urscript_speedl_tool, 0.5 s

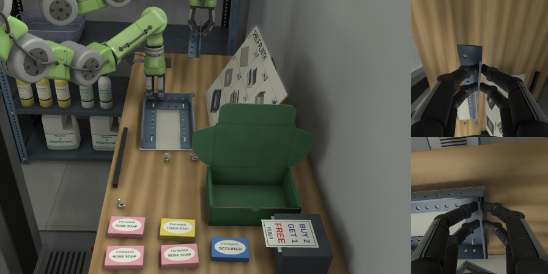R -117 750 1194, 3 100 -4, 0 4 100, 1, tips 19 -8 145, 18 9 146, -18 12 144, -18 -5 146. L 21 594 1378, 0 100 -1, 100 0 1, 0, tips 18 6 146, 18 -6 146, -18 -7 146, -18 5 146. Base. Camera 791, 4 61 79, 100 -6 0

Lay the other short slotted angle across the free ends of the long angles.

speedl(in_tool([-0.001, -0.004, -0.039, 0.00, 0.00, 0.00]), a=5) # right
rq_move(217) # right
set_thumb([0.000, -0.017, 0.001]) # right
set_index([0.000, 0.019, 0.001]) # right
set_middle([0.000, 0.021, 0.004]) # right
set_ring([0.000, -0.023, 0.002]) # right
speedl(in_tool([0.000, 0.000, 0.000, 0.00, 0.00, 0.00]), a=5) # left
rq_move(255) # left
set_thumb([0.000, 0.000, 0.000]) # left
set_index([0.000, 0.000, 0.000]) # left
set_middle([0.000, 0.000, 0.000]) # left
set_ring([0.000, 0.000, 0.000]) # left
set_base([0.000, 0.000, 0.000])
